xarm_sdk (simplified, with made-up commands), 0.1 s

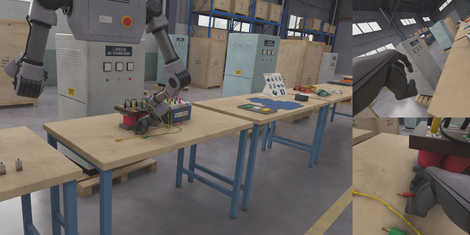R 253 -295 2, -14 47 -87, 99 10 -11, 10, tips 15 29 108, 22 64 110, 5 43 75, -11 40 66, -27 38 59. L 510 173 284, 43 -43 -80, -62 51 -60, 10, tips 15 -29 108, 22 -64 109, 5 -44 74, -11 -40 66, -27 -37 60. Base. Camera -1198 455 552, 79 -56 -26, -56 -83 7
right.set_servo_cartesian([252.5, -294.8, 1.7, -172.7, -28.5, 92.0])
right.set_gripper_position(89)
right.move_thumb(15.5, 28.6, 108.4)
right.move_index(22.4, 64.2, 109.6)
right.move_middle(5.0, 43.1, 74.6)
right.move_ring(-11.3, 40.1, 66.1)
right.move_little(-27.1, 37.7, 59.2)
left.set_servo_cartesian([510.1, 173.2, 283.5, -143.0, -2.7, -131.7])
left.set_gripper_position(88)
left.move_thumb(15.3, -28.9, 108.2)
left.move_index(22.4, -63.8, 109.3)
left.move_middle(5.0, -43.8, 74.1)
left.move_ring(-11.3, -40.0, 66.1)
left.move_little(-27.0, -37.4, 59.6)
base.move(0.0, 0.0, 0.0)

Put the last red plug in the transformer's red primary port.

right.set_servo_cartesian([252.7, -294.7, -3.1, -172.7, -28.4, 92.0])
right.set_gripper_position(88)
right.move_thumb(15.7, 28.4, 108.4)
right.move_index(21.8, 64.3, 109.8)
right.move_middle(5.0, 43.0, 75.1)
right.move_ring(-11.2, 39.8, 66.6)
right.move_little(-27.3, 37.6, 59.2)
left.set_servo_cartesian([509.9, 172.7, 283.4, -143.0, -2.7, -131.7])
left.set_gripper_position(87)
left.move_thumb(15.4, -29.0, 108.1)
left.move_index(22.3, -63.2, 109.6)
left.move_middle(5.0, -43.8, 74.0)
left.move_ring(-11.3, -40.0, 66.6)
left.move_little(-27.5, -37.3, 59.7)
base.move(0.0, -0.1, 0.0)
